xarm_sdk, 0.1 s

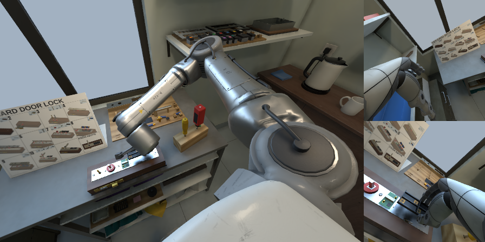R 505 -137 112, 4 0 -100, 97 -25 4, 35, tips 14 24 134, 25 75 136, 7 75 135, -11 46 60. L 404 514 466, 0 0 -100, -100 0 0, 104, tips 9 10 133, 25 -112 135, 7 -113 135, -11 -113 131. Base. Head -39 46. Camera 116 -49 662, 54 -44 -72, -63 -78 0
right.set_servo_cartesian([505.3, -136.7, 112.0, 178.0, -0.4, 75.4])
right.set_gripper_position(283)
right.move_thumb(14.2, 24.0, 134.1)
right.move_index(25.4, 74.5, 135.5)
right.move_middle(7.1, 75.0, 135.1)
right.move_ring(-10.9, 46.3, 60.1)
left.set_servo_cartesian([404.4, 513.9, 466.1, 179.9, -0.1, -90.0])
left.set_gripper_position(850)
left.move_thumb(8.8, 9.9, 133.1)
left.move_index(24.9, -112.5, 134.8)
left.move_middle(6.5, -112.6, 135.3)
left.move_ring(-11.4, -113.3, 131.3)
base.move(0.0, 0.0, 0.0)
head.move(-38.9, 45.8)

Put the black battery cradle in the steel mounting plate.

right.set_servo_cartesian([495.6, -136.3, 99.3, 178.4, 0.0, 75.3])
right.set_gripper_position(162)
right.move_thumb(14.9, 37.6, 131.6)
right.move_index(24.7, 67.9, 134.5)
right.move_middle(6.9, 69.3, 133.3)
right.move_ring(-10.9, 45.9, 60.2)
left.set_servo_cartesian([404.9, 513.9, 466.0, 179.9, -0.1, -90.0])
base.move(0.0, -0.1, 0.0)
